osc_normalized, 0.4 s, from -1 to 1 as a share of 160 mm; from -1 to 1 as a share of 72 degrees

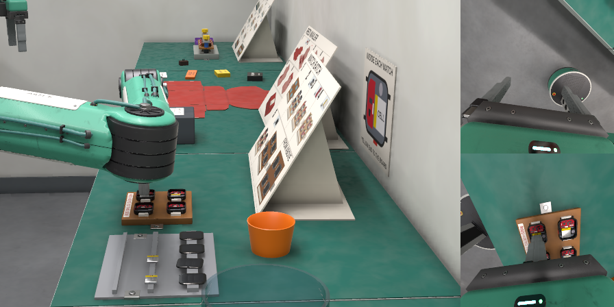R 513 -157 38, 0 0 -100, 91 -42 0, 0. L 429 545 241, 0 0 -100, 0 -100 0, 110. Base. Camera 20 -1449 537, 45 84 -30, 88 -47 0

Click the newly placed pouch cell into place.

[0.004, 0.000, -0.058, 0.000, 0.000, 0.000, 1.00, 0.000, 0.000, 0.000, 0.000, 0.000, 0.000, -1.00, 0.000, 0.000, 0.000]
